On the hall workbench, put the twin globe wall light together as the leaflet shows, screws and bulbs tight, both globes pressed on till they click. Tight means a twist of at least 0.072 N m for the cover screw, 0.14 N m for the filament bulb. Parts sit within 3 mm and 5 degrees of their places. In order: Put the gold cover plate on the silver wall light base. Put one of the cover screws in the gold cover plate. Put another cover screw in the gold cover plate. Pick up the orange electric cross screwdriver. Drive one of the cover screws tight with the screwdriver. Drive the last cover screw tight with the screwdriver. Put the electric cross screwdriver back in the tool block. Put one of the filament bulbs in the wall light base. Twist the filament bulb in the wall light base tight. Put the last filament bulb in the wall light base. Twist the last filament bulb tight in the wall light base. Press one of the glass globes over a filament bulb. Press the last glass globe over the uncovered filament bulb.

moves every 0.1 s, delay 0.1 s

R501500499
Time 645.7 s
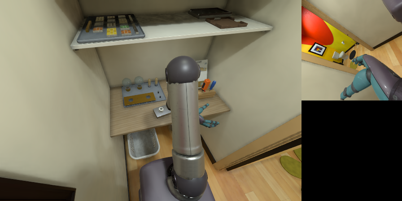C549 R585639346596505528526529408096t515488623i521606624m504606625r487607622l472604602e519551323

R500501500503500502500
R499503501509501504500
R497507503517502508500
R494510505526503513500
R491513509533504516500
R487515511537506519500
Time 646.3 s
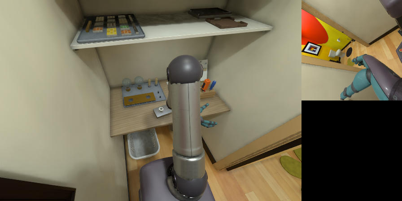C549 R584641347596507528522544413096t515488623i521606624m504606625r487607622l472604602e520549320

R484516515539507521500
R480516518540508522500
R477515520540509523500
R474513522540510523500
R471512524539512524500
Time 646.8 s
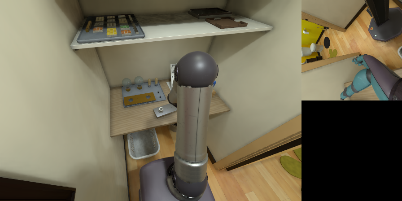C549 R577647353595519526498584446096t515488623i521606624m504606625r487607622l472604602e523542310

R469510526538513525500
R467508528537513527500
R465506529536514528500
R463503530534514529500
R461501531533515530500
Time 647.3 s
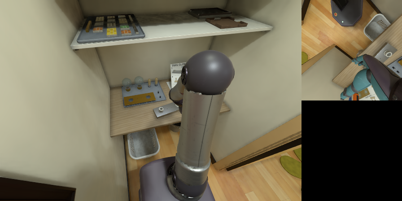C549 R565652363590537524462593497096t515488623i521606624m504606625r487607622l472604602e525538301

R460499531532515531500
R460497531531516532500
R459495531529516533500
R459492531527516534500
R459490530526516536500
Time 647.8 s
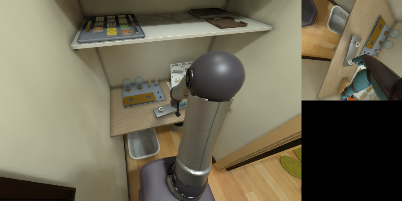C549 R549653376575561527434562543096t515488623i521606624m504606625r487607622l472604602e526536296

R461489529524516537500
R463488527523517538500
R464487526521516539500
R466486525520516540500
R468485523519515541500
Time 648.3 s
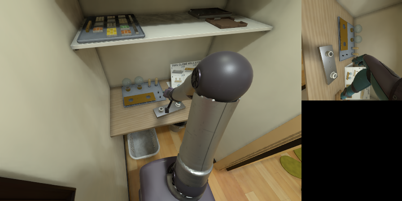C549 R532650388547581537430509571096t515488623i521606624m504606625r487607622l472604602e529535296

R472485521518515541500e513507516
R475486519516515542500
R479487516514514541500
R484490513513512539500
R489492510510510533500
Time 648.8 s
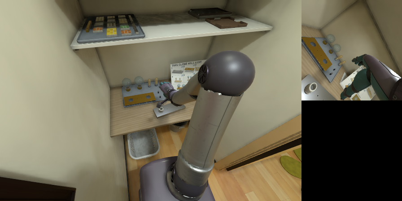C549 R519645397509586551456458579096t515488623i521606624m504606625r487607622l472604602e535538302

R493494506508508525500
R496496503505505517500
R498498501
hold
hold
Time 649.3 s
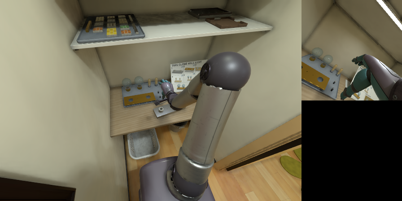C549 R515643400487579559481439577096t515488623i521606624m504606625r487607622l472604602e539541308

hold
hold
hold
R501499498
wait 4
R500502499
R500508499e499508500
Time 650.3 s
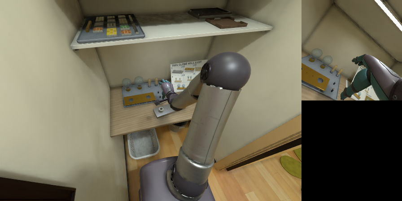C549 R515642400486579560482439577096t515488623i521606624m504606625r487607622l472604602e539542308

R500516499e499517500
R501526499e499526501
R501533499e500531504
R501534498e501533505
R501532499e501531503
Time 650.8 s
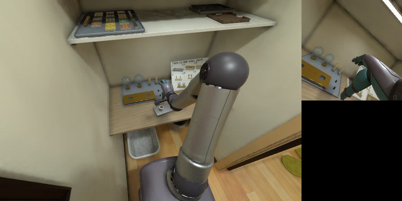C549 R515644400486579560482439577096t515488623i521606624m504606625r487607622l472604602e539541309

R501530499e501530501
R501528499e500530500
R500528499e500529500
R500527499e500528499
R500525499e499527497
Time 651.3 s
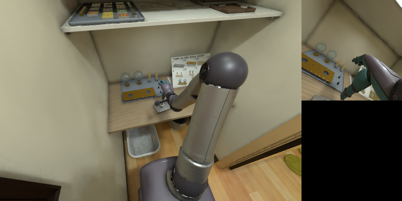C549 R515644400486579560482439577096t515488623i521606624m504606625r487607622l472604602e539541309

R501519499e499522494
R501510499
hold
hold
hold
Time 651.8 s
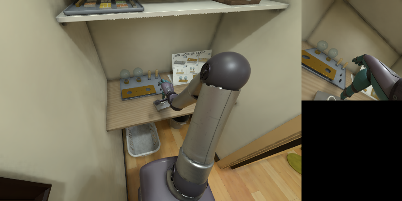C549 R515642400486579560482439577096t515488623i521606624m504606625r487607622l472604602e539541308

hold
Rt500498500i500503499m500501500
Rt500491496i500511495m500507497r500504498l500501499
Rt500483491i500522487m500515491r500509495l499507495
Rt502480486i500519487m500517488r500518488l499511492
Rt502484487i500514487m500516487r500519486l498518484
Rt500491492i500504494m500511491
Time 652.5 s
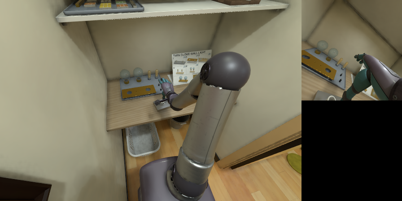C549 R515642400486579560482439577096t516469612i521625613m504622615r487620614l471611597e539542308

Rt498497496i500503495r500507494
Ri500502498r500503497
R500500499t499502501i500499500m500499501r500499500l499504495
R495504503497500499500t500503502i500497502m500498501
R489510508494500498500t500501501i500499501
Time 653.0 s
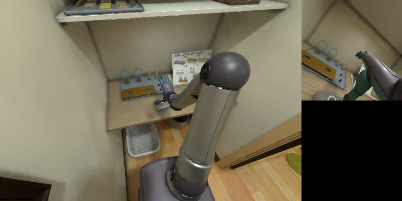C549 R515643400486579560482439577096t515465607i521628608m504630609r487630605l471621589e539542308

R478518518490500497500t500502502i500499501m500498501r500500501l499503497
R468526528487500497500t500499500i500501500m500500501
R458532536485500497500
R451535542483500496500
R446534545483500496500
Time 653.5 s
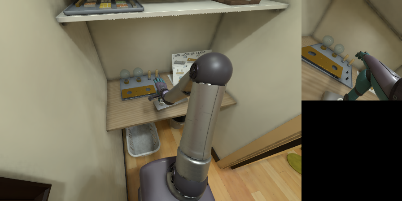C549 R505652409489588547480452585096t515465608i521628609m504629610r487629606l470624585e535545315

R443533547483500496500m500500499
R441530549483500496500
R441529550482500496500
R441527549482500496500
R444525546483500496500
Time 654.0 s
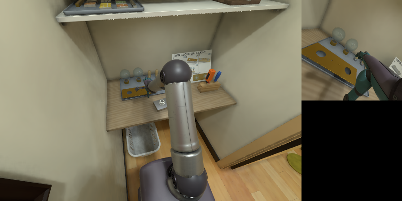C549 R484665427494597524478475594096t515465608i521628609m504629610r487629606l470624585e516557328

R451524539485500496500
R462524530488500496500
R474524520491500497500
R485523512494500498500
R493517506496500499500
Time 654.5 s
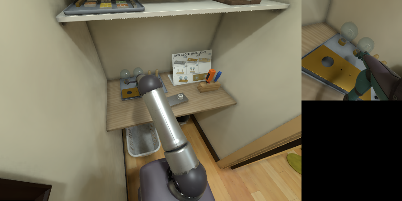C549 R468676440499600505478495597096t515465608i521628609m504629610r487629606l470624585e495578336

hold
hold
hold
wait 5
R502498499
hold
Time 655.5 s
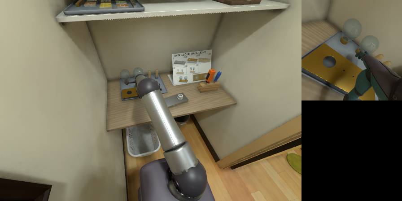C549 R467679441500600503478497597096t515465608i521628609m504629610r487629606l470624585e493584338

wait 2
R502506500
R502514500
R502522500
R502525500
R502523499
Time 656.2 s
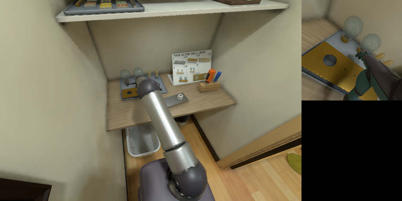C549 R467683441500600502477497597096t515465608i521628609m504629610r487629606l470624585e493585339

R502520499
R501513499
hold
R501502499
hold
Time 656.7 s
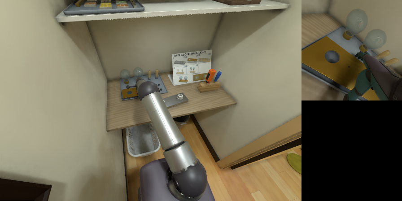C549 R467690441500600503478497597096t515465608i521628609m504629610r487629606l470624585e493590341

hold
Rt500506505i500494504m500495504r500494505l501496505
hold
Ri500495504m500495504r500494505l502496505
Ri500501499m500496504r500494504l501495504
Rt500501501i500502499m500495504r500499500l501495505
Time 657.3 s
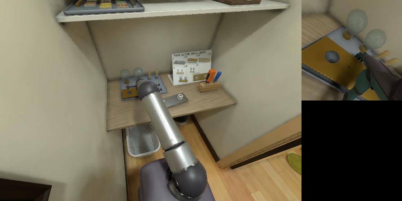C549 R467690441499600503478497597096t515471613i521624612m504624614r487623611l471619591e493590341

Rt500502501m500501499l500495505
Rt500502502m500502498l500495504
Rt500503502l500495504
Rl500496503
Rt500503501l500496503
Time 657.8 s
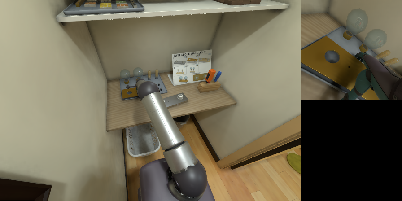C549 R467690441500600503477497597096t515474615i521626611m504624614r487623611l472610598e493590341

Rt500502502l500493505
Rt500502502
Rt500502501
Rt500502501
hold
Rt500502501l500503498
hold
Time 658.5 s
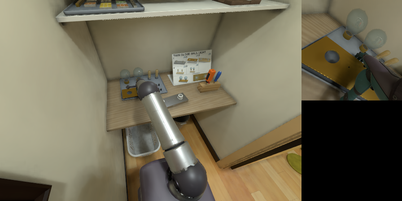C549 R467690441500600503478497597096t515478618i521626611m504624614r487623611l472602603e493590341

hold
Rt500501500i500497501m500499500l500511492
Rt500509503i500493504m500496502r500499501
Rt501521506i500488506m500493503r500497501
Rt502530506i499485507m500491503r500496502
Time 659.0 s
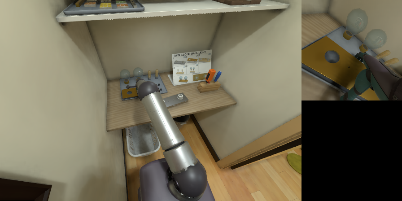C549 R467690441500600503477497597096t515481619i521623612m504623614r487623611l472613596e493590341

Rt501525504
Rt501524503m500495501l500499501
Rr500499501
Ri500490504m500495502r500499501
Ri500488504m500494502r500498501l500499501
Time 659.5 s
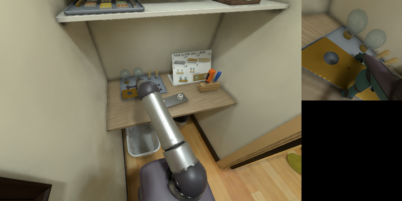C549 R467690441500600503477497597096t515493622i521617616m504618616r487619613l472614595e493590341

Rt500521503i500488505m500493503r500498501l500498501
Rt500522503
hold
Rt500524502r500499501l500501500
hold
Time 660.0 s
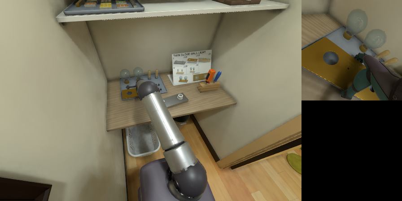C549 R467690441499600503477497597096t515493622i521616616m504616617r488618614l472612596e493590341

Rm500493502r500498501l500500501
R501495500r500497501
R501487500l500499501
R504479499r500498501
R510471497500499500500
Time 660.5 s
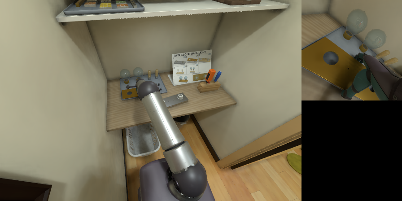C549 R467689441500600503477497597096t515493623i521616616m504616618r488617615l472611597e493589341

R520467493500498500500
R532468487500497500500t499523502i500487505m500491503r500497502
R542468483500497500500
R550471479500497500500
R555474477500497500500r500495502
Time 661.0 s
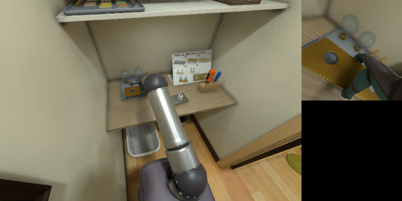C549 R479677436500600503475497597096t515494623i521617617m504617618r487617615l472612597e504575338

R558479476500497500500
R559483476500497500500
R560486475500497501500
R560488475500497501500
R561491474500496500500
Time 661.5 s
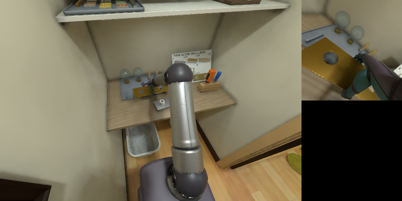C549 R499671428499600503471497596096t515493623i521616617m504616619r487617616l472612597e521564335

R561494475500496500500t499525502i500489504
R561497474
R560500475500497500500
R559502475500497500500
R554506477500497500500
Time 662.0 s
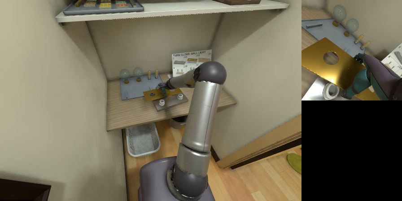C549 R522671419499600503467497594096t515493623i521616617m504616619r487617616l472612597e545560329

R548509479500497500500
R538510484500497500500
R527510488
R516508492
R508505495500499500500
